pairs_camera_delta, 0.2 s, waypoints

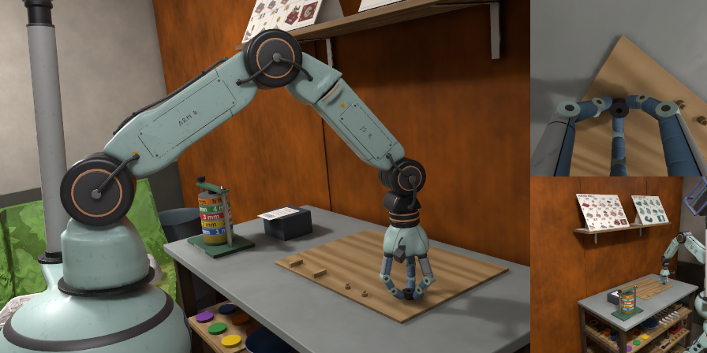R 303 241 1029, 12 97 20, -59 -9 80, 22, tips 0 -19 146, 17 10 145, -17 9 146. Base. Camera 498, -12 -97 -19

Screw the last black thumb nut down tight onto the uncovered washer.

position x=-9 y=-19 z=+4 rotation rx=-0.5 ry=-2.1 rz=-0.6 grip=-15 thumb thumb_x=+0 thumb_y=+5 thumb_z=-2 index index_x=-7 index_y=-4 index_z=-3 middle middle_x=+7 middle_y=-4 middle_z=-3
